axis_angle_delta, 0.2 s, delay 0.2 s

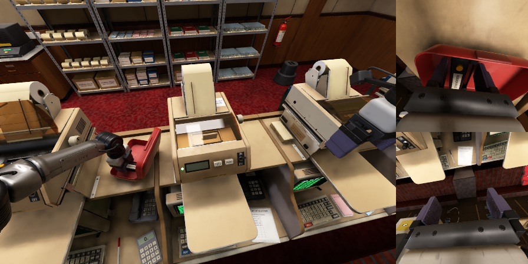R 351 -380 404, 0 0 -100, 0 -100 0, 94. L 637 258 27, 0 0 -100, 93 -37 0, 55. Base. Camera 237 -15 649, 65 -13 -75, -19 -98 0

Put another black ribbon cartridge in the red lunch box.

right position: 0.0 0.0 0.0
left position: -0.2 0.8 8.2; rotation: -0.06 -0.14 0.99 0.5
base: 0.0 0.0 0.0
